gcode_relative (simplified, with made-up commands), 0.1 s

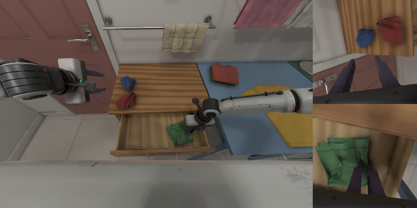R 353 -195 726, -1 7 -100, 8 -99 -7, 12. L 480 244 999, 71 -5 -70, -70 -2 -71, 51. Base. Head 0 56. Camera 141 0 1329, 56 0 -83, 0 -100 0

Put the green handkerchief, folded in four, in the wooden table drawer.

T1 G91 G1 X0.1 Y-2.5 Z-0.4 A0.0 B0.0 C0.0 S8.9
